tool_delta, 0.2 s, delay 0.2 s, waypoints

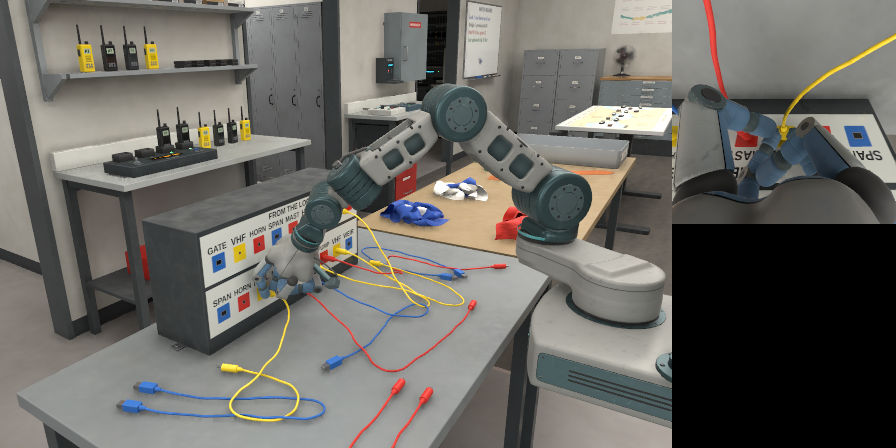R -143 493 1025, -45 84 30, -89 -38 -25, 23, tips 0 -25 127, -23 0 98, 0 18 156, -18 0 156. Base. Camera 571, -1 31 95, 100 2 0

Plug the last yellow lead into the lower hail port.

R501498499501501500509i500500500m500510499r490500499 B500500500
